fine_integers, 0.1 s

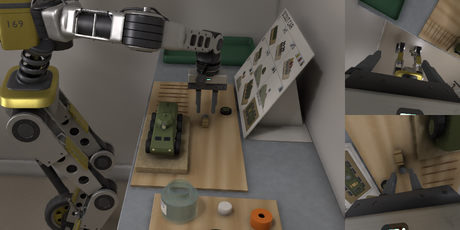R 466 -242 42, 0 0 -100, -97 22 0, 33. L 306 152 342, 0 0 -100, 0 -100 0, 110. Base. Camera 178 -1336 662, 15 86 -50, 99 -16 1
46569,-24225,4227,-19555,24577,-25,3298,30642,15165,34184,31402,31,0,11000,0,0,0

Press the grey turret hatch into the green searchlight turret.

46569,-24225,3927,-19557,24571,-30,3298,30643,15166,34180,31402,32,0,11000,-4,3,0
